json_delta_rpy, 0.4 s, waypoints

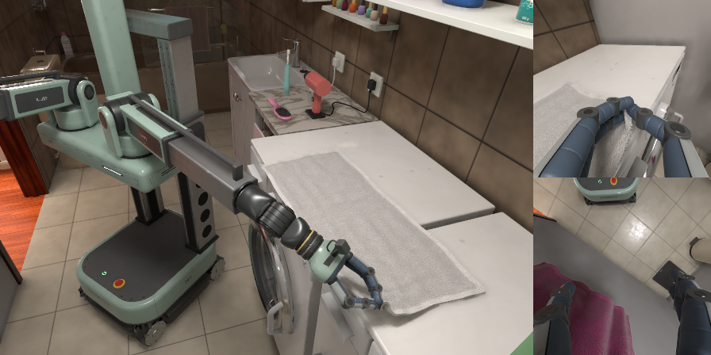R 664 85 927, 0 0 -100, 0 100 0, 126, tips 0 -75 146, 12 74 147, -12 74 147. L 207 1047 906, -3 91 -41, 97 -7 -22, 0, tips 0 14 144, 12 7 143, -12 -1 146. Camera 695 1103 1497, -69 -44 -57, -54 84 1

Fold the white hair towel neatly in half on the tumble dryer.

{"right": {"position": {"x": 0.0, "y": -0.1, "z": 0.0}}, "left": {"position": {"x": -8.8, "y": -7.9, "z": 20.2}, "rotation": {"roll": -2.2, "pitch": -0.2, "yaw": 6.2}, "thumb": {"thumb_x": 0.0, "thumb_y": -10.8, "thumb_z": -4.8}, "index": {"index_x": 0.0, "index_y": 4.5, "index_z": -1.9}, "middle": {"middle_x": 0.0, "middle_y": 10.8, "middle_z": -5.1}}}
